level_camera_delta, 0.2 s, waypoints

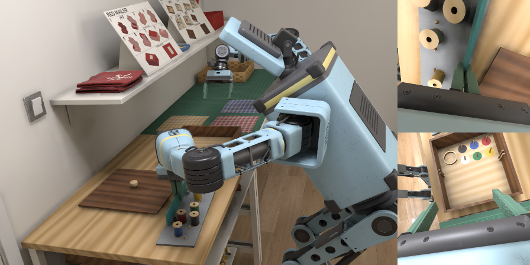R 27 537 1759, -21 83 -52, -93 0 36, 110. L -146 696 1184, 0 100 1, -97 0 24, 4. Base. Camera 749, -4 37 93, 99 11 0

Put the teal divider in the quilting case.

R500500500 L500479500500500500496
